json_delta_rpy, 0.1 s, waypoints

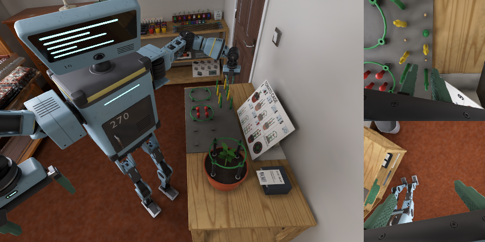R 374 -375 558, 3 0 -100, 0 -100 0, 110. L 149 744 184, 0 0 -100, 86 51 -1, 26. Base. Camera 730 -242 973, -53 45 -72, 71 70 -9

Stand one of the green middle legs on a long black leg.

{"right": {"position": {"x": 0.2, "y": -0.1, "z": 0.2}, "rotation": {"roll": 0.0, "pitch": 0.5, "yaw": 0.0}}, "left": {"position": {"x": -16.6, "y": 18.5, "z": -8.4}, "rotation": {"roll": 0.7, "pitch": -0.3, "yaw": 4.5}}, "base": {"forward": 0.4, "left": -0.2, "turn_left": 0.0}}
